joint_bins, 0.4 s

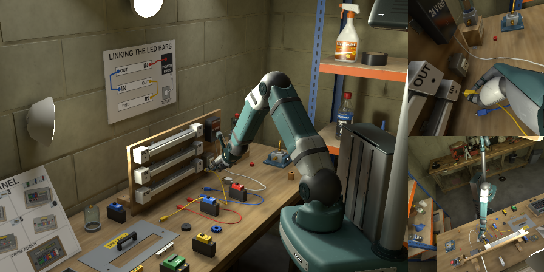R joints 76 41 105 -9 89, 245 -623 79, 71 -39 -59, -68 -59 -43, 1, tips 15 36 124, 16 59 125, 7 45 62. Torso joints 640. Base. Camera 581 1018 822, -17 -93 -33, -98 18 0

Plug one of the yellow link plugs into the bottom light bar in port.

126 132 117 137 126 0 128 128 128 128 128 128 128 128 128 128 128 128 128
